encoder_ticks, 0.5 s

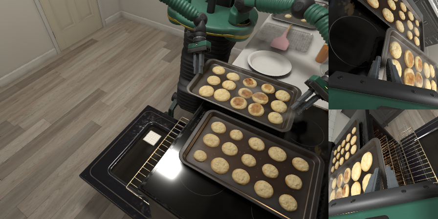R joints 11 66 72 119 48 -60 142, 513 158 640, 67 36 -65, -3 -87 -50, 17. L joints 70 69 23 47 28 70 119, 519 624 636, 64 -38 -67, 0 -87 50, 17. Torso joints 650. Base. Camera 1328 465 1330, -56 -35 -75, -52 85 -1
2177,2796,2864,3399,2589,1367,3665,17,2847,2837,2314,2582,2371,2841,3397,17,650,0,0,2048

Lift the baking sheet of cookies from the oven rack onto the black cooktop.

2177,2804,2855,3397,2579,1369,3666,0,2844,2843,2317,2583,2375,2830,3388,0,651,0,0,2048
